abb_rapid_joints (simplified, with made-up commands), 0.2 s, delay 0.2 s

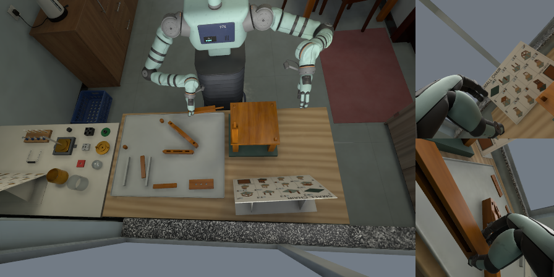R joints 30 44 -53 128 50 -121 98, 380 -186 867, -1 -30 -96, 100 8 -4, 22, tips 13 16 104, 20 50 105, 3 50 105. L joints 30 78 -2 117 80 -83 61, 510 372 1158, 33 2 -94, -94 1 -33, 52, tips 12 -7 105, 17 -72 105, 3 -72 105. Torso joints 294. Base. Camera 1016 74 2007, -37 -12 -92, -2 99 -12
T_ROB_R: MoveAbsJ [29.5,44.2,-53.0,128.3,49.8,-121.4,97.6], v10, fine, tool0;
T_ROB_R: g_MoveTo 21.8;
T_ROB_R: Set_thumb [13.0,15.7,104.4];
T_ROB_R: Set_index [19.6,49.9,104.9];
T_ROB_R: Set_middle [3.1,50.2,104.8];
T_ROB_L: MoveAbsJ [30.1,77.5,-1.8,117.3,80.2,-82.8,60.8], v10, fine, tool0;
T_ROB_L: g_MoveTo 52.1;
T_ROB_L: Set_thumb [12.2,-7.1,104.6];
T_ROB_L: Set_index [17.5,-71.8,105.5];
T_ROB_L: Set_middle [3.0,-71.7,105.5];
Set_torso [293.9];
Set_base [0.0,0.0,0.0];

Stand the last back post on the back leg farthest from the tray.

T_ROB_R: MoveAbsJ [33.4,47.2,-42.8,124.5,64.0,-91.7,80.1], v300, fine, tool0;
T_ROB_R: g_MoveTo 6.7;
T_ROB_R: Set_thumb [15.9,48.7,92.6];
T_ROB_R: Set_index [16.9,30.3,95.9];
T_ROB_R: Set_middle [3.7,39.5,99.9];
T_ROB_L: MoveAbsJ [38.1,70.1,-6.2,114.2,101.3,-81.4,48.8], v300, fine, tool0;
T_ROB_L: g_MoveTo 52.5;
T_ROB_L: Set_thumb [12.3,-6.7,104.6];
T_ROB_L: Set_index [17.5,-72.0,105.5];
T_ROB_L: Set_middle [3.0,-71.9,105.5];
